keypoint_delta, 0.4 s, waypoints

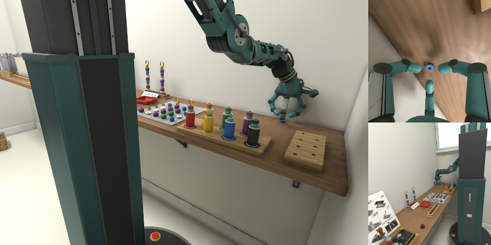R 398 257 746, 5 100 5, -100 4 1, 38, tips 0 -28 137, 24 14 136, -23 13 137. Base. Camera 278, 1 36 93, 100 -3 0

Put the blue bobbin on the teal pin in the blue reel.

R501516500488501500508499500t500506500i495497500m505496500 B500500500
